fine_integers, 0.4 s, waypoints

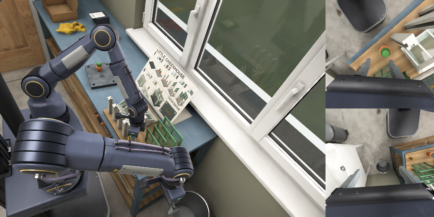R 361 -392 1106, 0 0 -100, 0 100 0, 110. L 411 -20 881, 0 -1 -100, 59 80 0, 53. Base. Camera 141 -576 1845, 38 53 -76, 90 -42 16
36106,-39198,110605,8,-31393,-12,11000,41124,-1987,88139,9794,29786,-85,5253,0,0,0

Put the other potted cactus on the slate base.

36124,-39228,110594,3,-31396,4,11000,40647,561,87566,9812,29855,31,5253,2,7,-1
